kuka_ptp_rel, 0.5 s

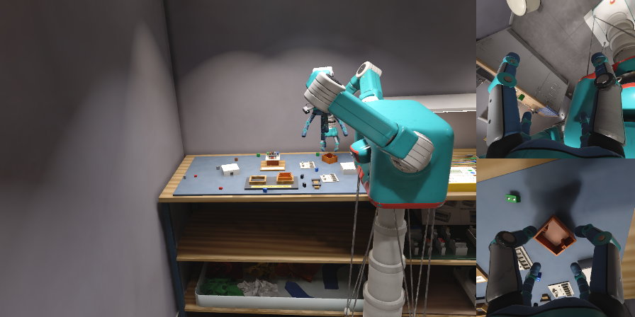R joints 57 120 -111 100 -64 41 32, 164 -677 95, 0 1 -100, -54 84 1, 78, tips 0 -45 123, 45 0 123, 0 46 123, -46 0 123. L joints 125 27 -74 100 -50 115 9, 271 60 426, 1 50 -87, -1 -87 -50, 126, tips 0 73 123, 73 0 123, 0 -73 123, -73 0 123. Torso joints 537. Base. Camera 406 1368 864, 13 -92 -37, -99 -11 -7

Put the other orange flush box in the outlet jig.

R: PTP_REL {A1 -2.98, A2 -6.86, A3 -3.67, A4 -3.19, A5 2.85, A6 -7.54, A7 -1.46}
L: PTP_REL {A1 0.01, A2 0.03, A3 0.01, A4 0.06, A5 0.03, A6 -0.02, A7 0.04}
